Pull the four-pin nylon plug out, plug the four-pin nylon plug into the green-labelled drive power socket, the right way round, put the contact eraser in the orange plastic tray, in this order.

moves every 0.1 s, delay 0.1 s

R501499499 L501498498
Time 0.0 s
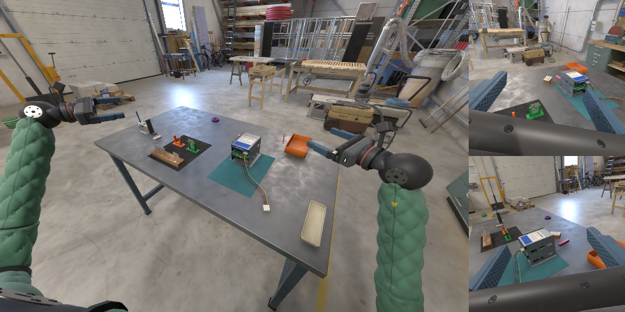C538 R567570367449507586585489551110e614674259 L386557400584507554552520417110e334638278

R501497499 L501497498
R501493498e499495502 L501493499e500494502
R501489498e498489500 L501488499e501489502
R501484498e498484500 L501482498e501484502
R501479499e499481502 L501479498e500480502
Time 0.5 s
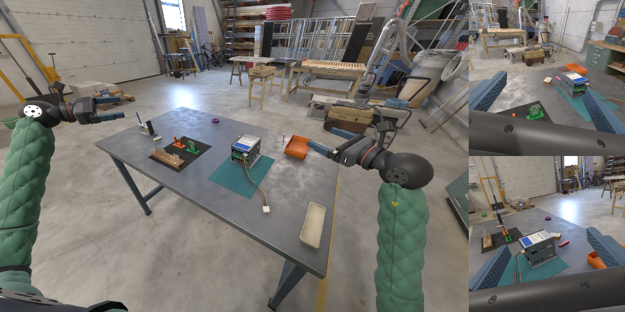C538 R567570367449507586585489551110e615674259 L386556400584507554552519417110e334638278

R501474499e500477506 L501474498e499476503
R501473499e501476507 L501472499e499475504
R501475498e500477505 L501474499e499476504
R501477498e499478503 L501476498e500477502
R501478499e499480502 L501478498e500479502
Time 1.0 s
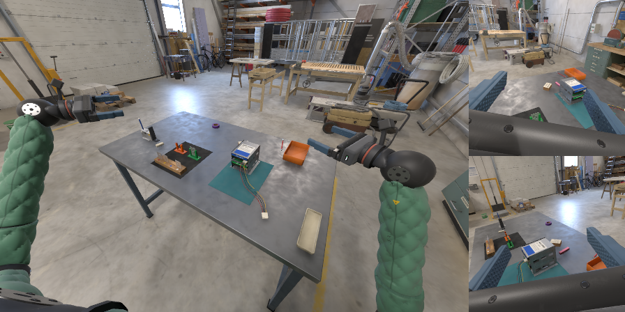C538 R567568367449507586585489551110e615673261 L386555400584507554552519417110e333637278

R501479499e498480501 L501479498e501480502
R501479499e498479501 L501477499e501479502
R501478498e499479501 L501477499e500478503
R501477498e499479503 L501477498e500478503
R501478498e498480502 L501478498e501479502
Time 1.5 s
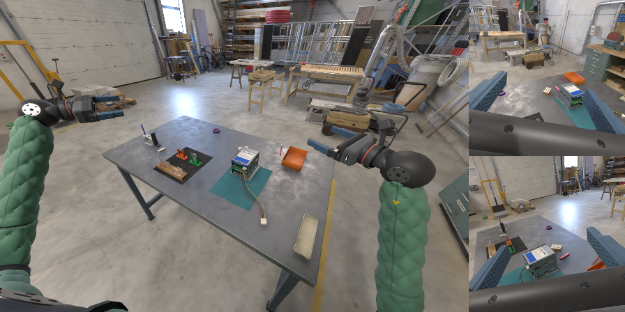C538 R567568367449507586585489551110e615673261 L386555400584507554552519417110e333637278

R501479499e498480501 L501478498e501479502
R501479499e499479502 L501478498e500479502
R501477499e499479503 L501476498e500478503
R501478498e499479502 L501477499e500478503
R501478498e499479502 L501477499e500478503
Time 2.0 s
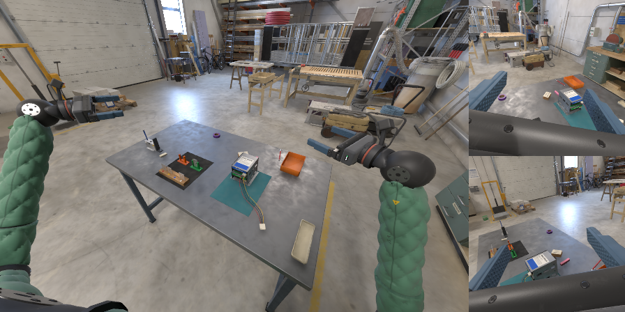C538 R567568367449507586585489551110e615674260 L386555400584507554552519417110e333638278

R501478498e499479502 L501478498e500479502
R501479498e498480501 L501478498e501479502
R501479498e498480501 L502479498e501480502
R502479499e498480501 L502478498e501479502
R502481499e497480499 L501480498e502480501
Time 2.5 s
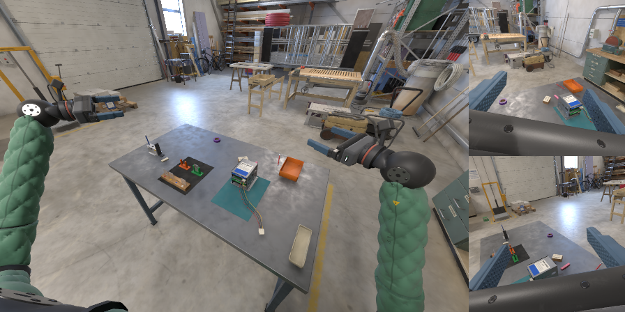C538 R567568367449507586585489551110e615673260 L386555399584507554552519417110e333637278

R501487498e496485497 L501486498e502485501
R501492498e497492499 L501491498e501491502
Re499497502
hold
hold
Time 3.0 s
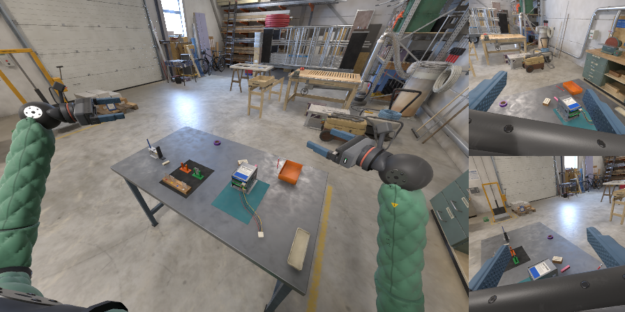C538 R567570367449507586585489551110e615674258 L386557399584507554552519417110e334638277

L505501498500499500460
L511506497499499501460
L520513496498498501460
R501498498 L528519496497497501500
L535525495496496502500
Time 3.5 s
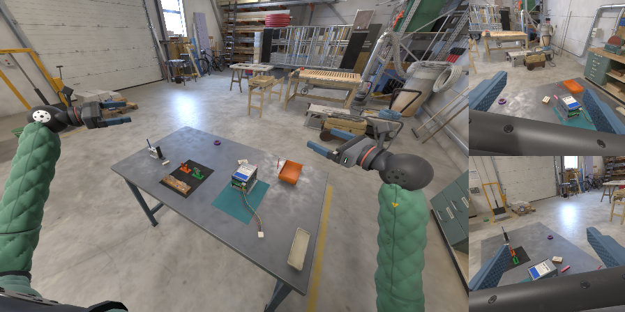C538 R567570367449507586585489551110e615674258 L394563399582510557555517418092e335641274

L540530495496495502473
L542533494495494502500
L542532494495494502500
L543532494495495502500
L543533494495495502500e505507498
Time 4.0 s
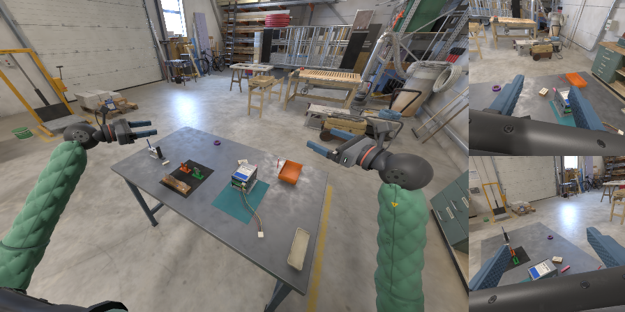C538 R567570367449507586585489551110e614674259 L418583397575519564563512423065e336644267

L541532494495494503500e508509501
L541532494494494503500
L542532494494494502500
L541531494495494502500
L540530494496495502500
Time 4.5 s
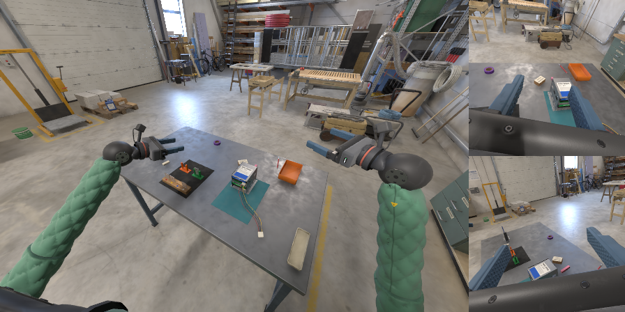C538 R567570367449507586585489551110e614674259 L438600395567527569570508429065e343651268

L540530494497496502500e546539507
L539529494497497501500e564550504
L541531494496497501500e571550501
L542531494496496502500e570543498
L543532493496496502500e569537494
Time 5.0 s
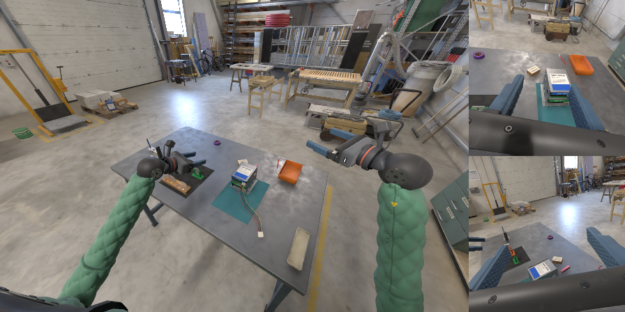C538 R567570367449507586585490551110e614674259 L459617393561534572575505434065e374675267

L542533493496495502500e567531491
L542533494495495502500e566527489
L542532494495495502500e565522488
L540532495495495502500e562518485
L539534496495494502500e561515484
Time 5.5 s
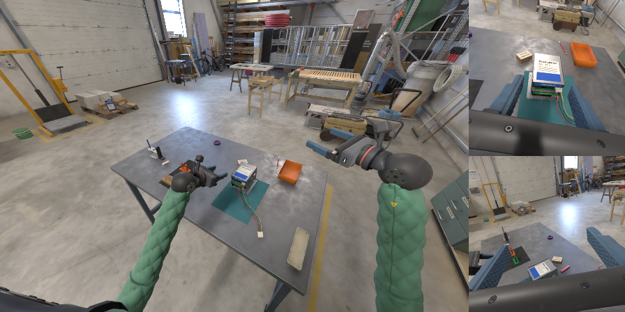C538 R567570367449507586585490551110e613674259 L482636390553542574581502441065e408689259

L538534496495494502500e562511483
L535534498495495502500e555507483
L530530500496496502500
L523527502498497501500e540502488
L515521504499498500500e541501487
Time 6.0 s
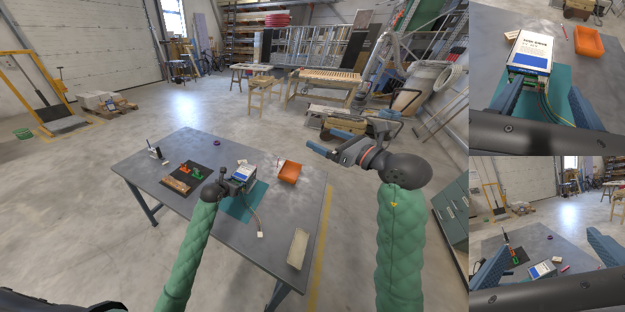C538 R566570367449507586585490551110e613673259 L500655391545549575586501448065e435692250

L510515504e537499490
L504509504e526498495
L500504502e515499500
Le506499503
hold
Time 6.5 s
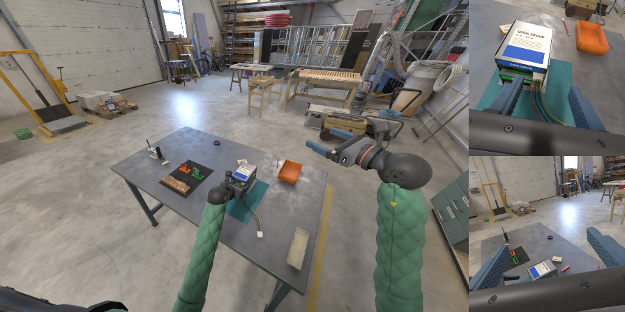C538 R566570367449507586585490551110e613674259 L502659393545550575586500449065e446692245

hold
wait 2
L499498499
L498497498
hold
hold
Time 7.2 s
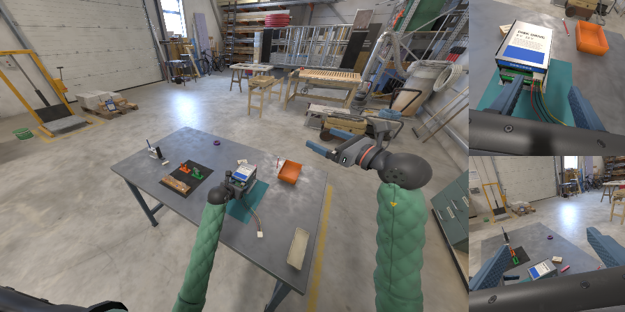C538 R566570367449507586585490551110e613674259 L502659392544550575586500449065e446692245

hold
L500502502500500500475e508499504
L500506506e516498502
L501513510e522497501
L502517513
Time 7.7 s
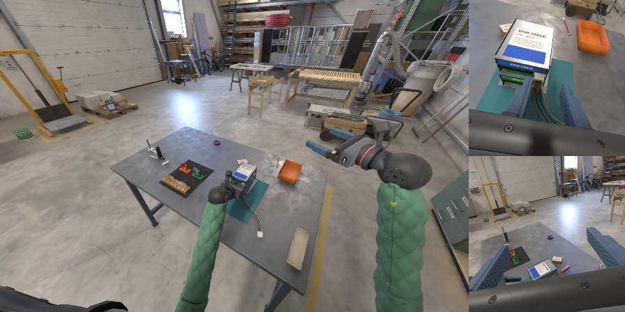C538 R566570367449507586585490551110e613674259 L503662395545550575586500449040e452692245

L502518514499499500500
L501516513
L502512510500500500500
L502509509
L503508508
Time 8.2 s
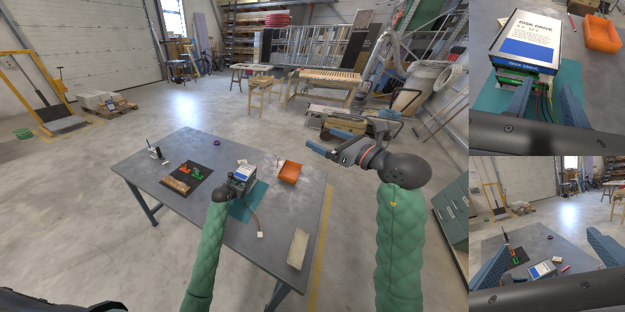C538 R566570367449507586585490551110e613674259 L504670402544550574586500449040e454691247

L503507507
L503504505
L501502503
L500500501e499500506
Le498500506
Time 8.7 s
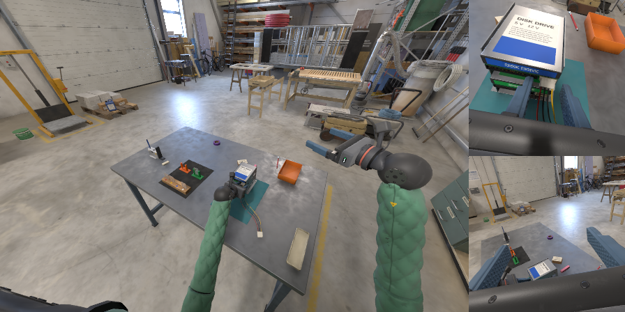C538 R566570367449507586585490551110e613674259 L506673405544550574586500449040e454691249

hold
L499498499500500500460
hold
hold
L499499499
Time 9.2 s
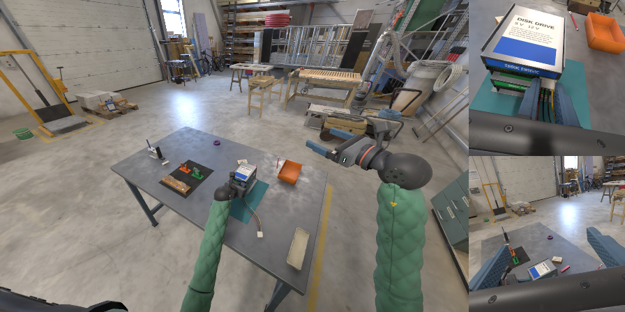C538 R566570367449507586585490551110e613674259 L506673405544550574586500449020e454691250

hold
hold
L500499497500498500500
L502499494500495500500e506499496
L499499494500499500500e489501502
L493499497499508499500
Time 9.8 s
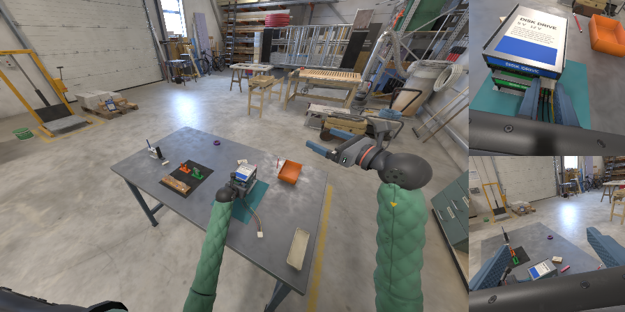C538 R566570367449507586585490551110e612674259 L506673404543550576587500451020e453691248

L493499497499507500500
L500499494499496501500e512499496
L501499493
L495499496500504500500
L494499497
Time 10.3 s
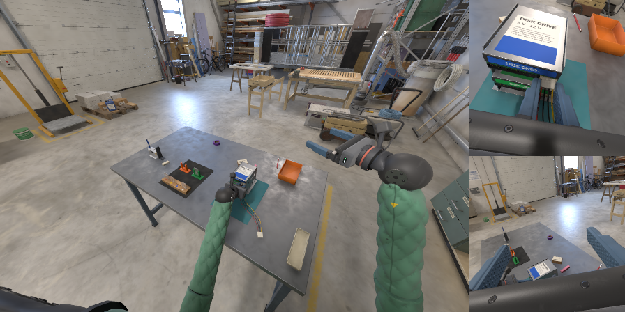C538 R566570366449507586585490551110e612674259 L505673404546550574585500447020e448692250

L499499494499496500500
L500499494499494500500
L495499497499504500500
L494499497
L499499494500496500500e510500496
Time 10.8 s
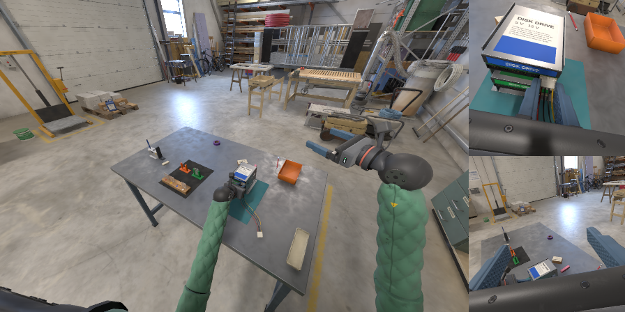C538 R566570367449507586585490551110e612674259 L505673404546550573584500446020e447692251

L500499494500494500500
L495499497499505500500
L494499497499507500500
L499499494500496500500
hold
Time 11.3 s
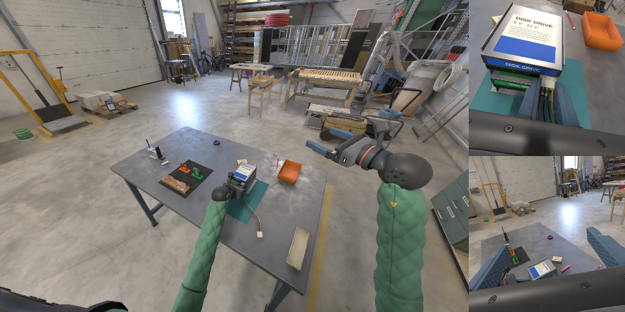C538 R566570366449507586585490551110e613673259 L506673403542549576588500452020e450692248

L495499497499504501500
L494499497
L499499494499496500500
L502499493500492500500
L499499494500500500500
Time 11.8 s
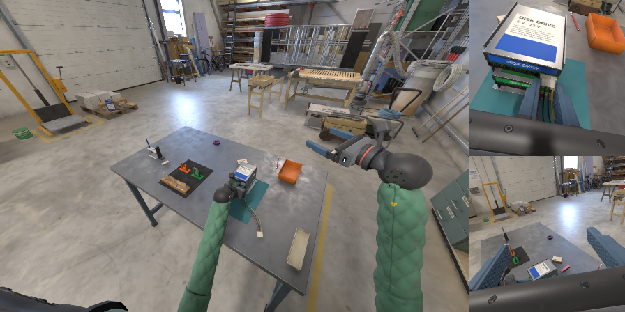C538 R566570366449507586585490551110e613673259 L505673403541550577588500453020e454691247

L496499496499505500500
hold
hold
hold
L498499496
L500499494500497500500
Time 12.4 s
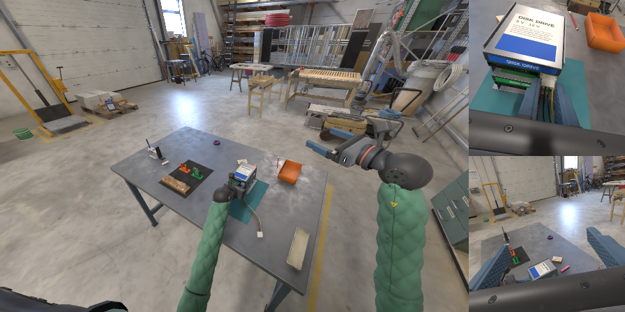C538 R566570366449507586585490551110e613673259 L505673403544550575586500449020e450692248

L501499493500496500500
L497499496499503500500
L492499498499510500500
L496499496500502500500
L501499494500493500500
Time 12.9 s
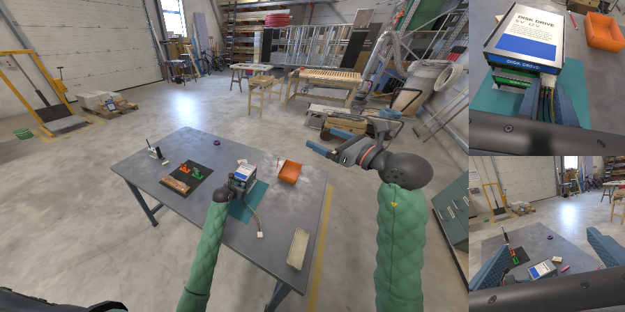C538 R566570366449507586585490551110e613673259 L505673403546550574585500448020e448692248

L499499495499498500500
L494499499499507500500
L496499497500502500500
L501499494500493500500
L502499495500495500500
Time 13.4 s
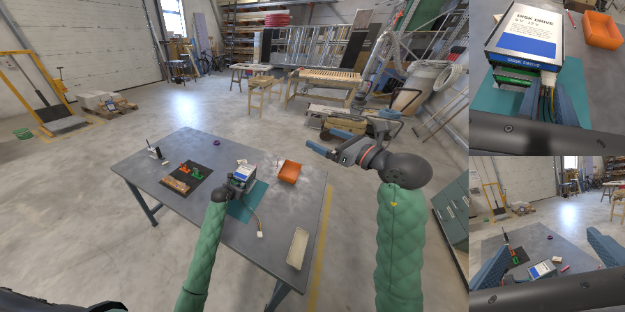C538 R566569367449507586585489551110e613673259 L505673401542550576587500451020e454691246

L498499498500503500500
hold
hold
hold
hold
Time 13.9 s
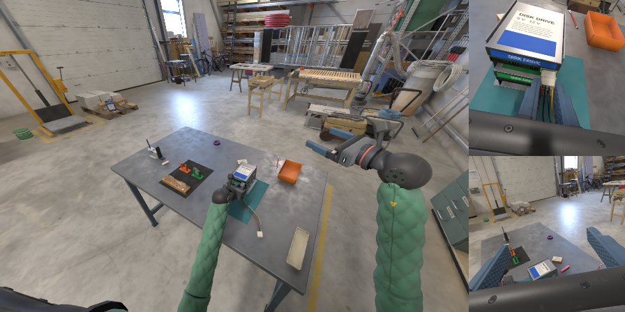C538 R566570367449507586585490551110e613673259 L504673401544550574586500449020e451692247

L497498495e504499498
L494499491e507499493
L493506491e504499491
L495514493500500501500
L497520496
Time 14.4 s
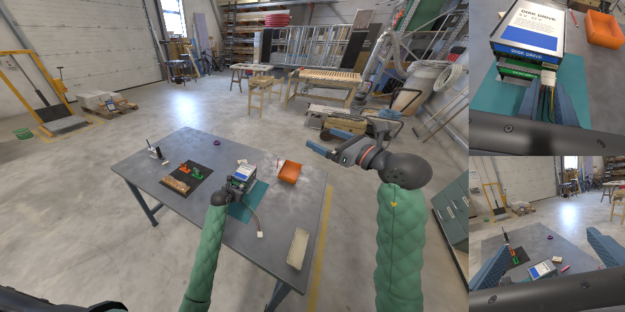C538 R566570367449507586585490551110e613674259 L502676398544551574586500449020e451692242

L499522499e506499494
L500518502e509499498
L502513504e506500502
L502506504e503500506
L501501503e503500507
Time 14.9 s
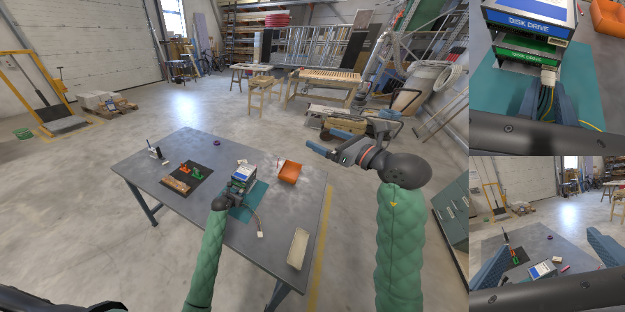C538 R566570367449507586585490551110e613674259 L503685399544551574586501449020e453691240

L500499502e502500506
Le502500504
hold
hold
L500499500
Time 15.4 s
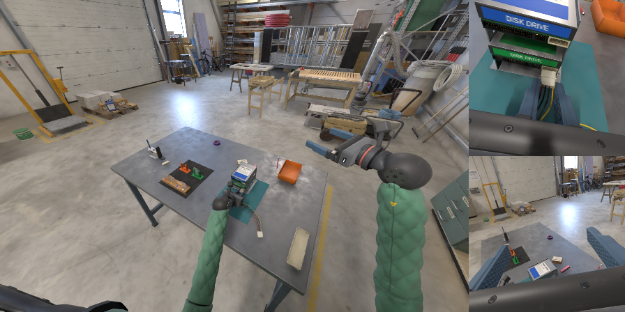C538 R566570367449507586585490551110e613674259 L503686400543551574586501449020e454691240

L501499501
L501499502e496501508
L501499502e490501510
L500499502
L501498502500501499500
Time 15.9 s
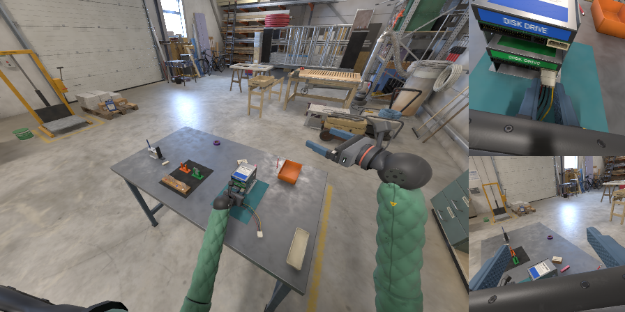C538 R566570367449507586585490551110e613674259 L504686402544551574586501449020e451692243

hold
hold
hold
L501499501
L502498504
L503498506
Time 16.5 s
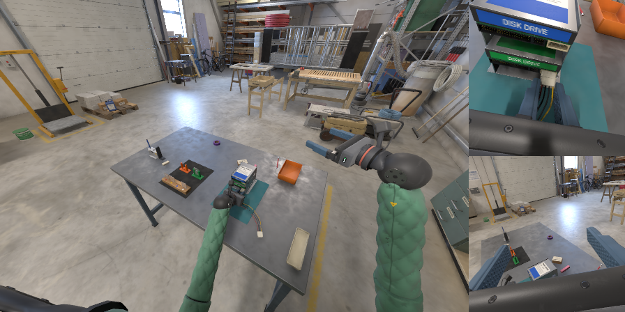C538 R566570367449507586585490551110e613674259 L505686402544551574586500449020e452692244

L504498507
L504499507
L505499508
L505498508
L505498508
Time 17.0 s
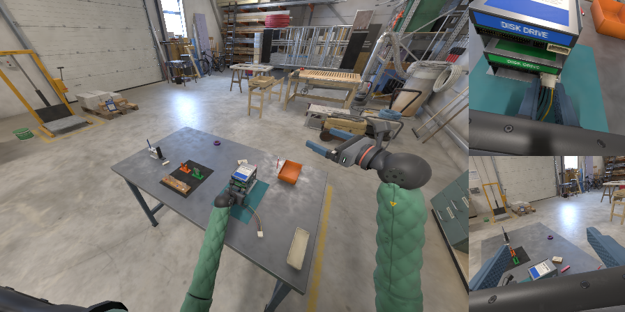C538 R567570368449507586585490551110e613674260 L506686404544551574586500449021e453692246

L505498509
L505498509
L505498509
L506498509
L506498509
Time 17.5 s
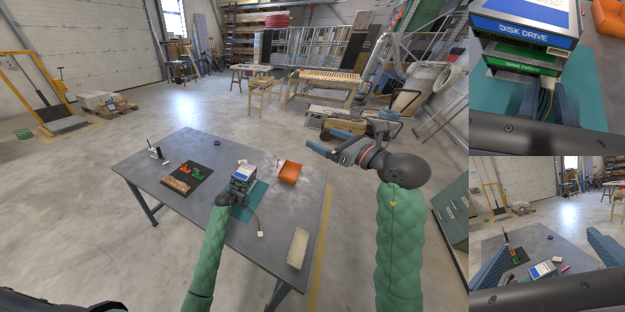C538 R567570368449507586585490551110e613674260 L506686405544552573586500448020e454691248

L506498508
L505498508
L506498509
hold
L506498510
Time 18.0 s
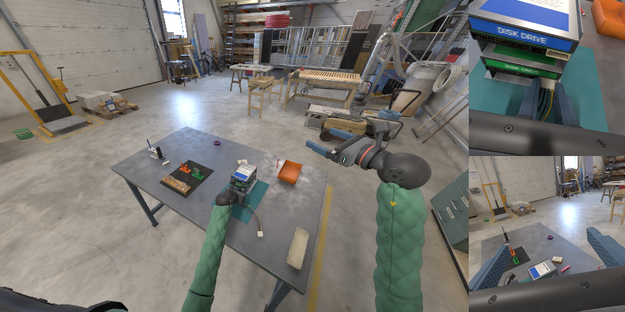C537 R567570368449507586585490551110e613674260 L507686406544552573586500449020e455691248

hold
L507498511
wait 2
L500499501501500499500
L501498502502500499500
L500498499
